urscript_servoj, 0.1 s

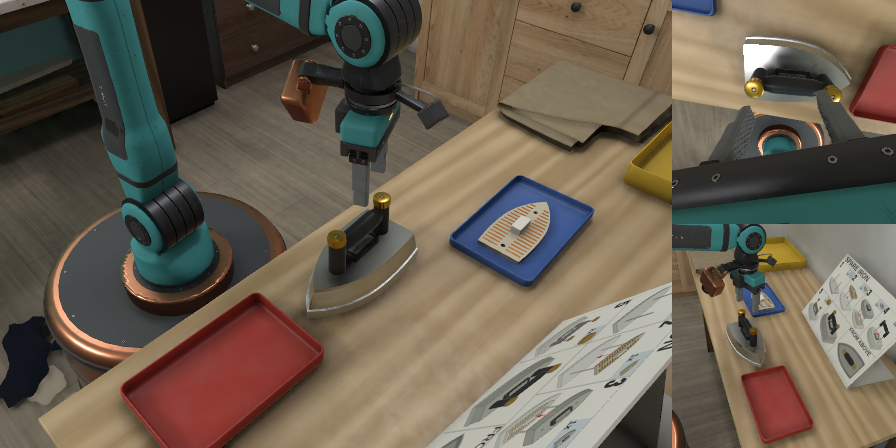R joints -9 -6 105 0 81 164, 588 82 175, 0 0 -100, 42 -91 0, 68. Camera 1005 -390 668, -53 51 -68, 70 71 -1
servoj([-0.1541, -0.1076, 1.8251, 0.0019, 1.4168, 2.8584])
rq_move(97)

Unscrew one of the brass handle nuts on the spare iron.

servoj([-0.2217, -0.1041, 1.8842, 0.0016, 1.3552, 2.9259])
rq_move(162)
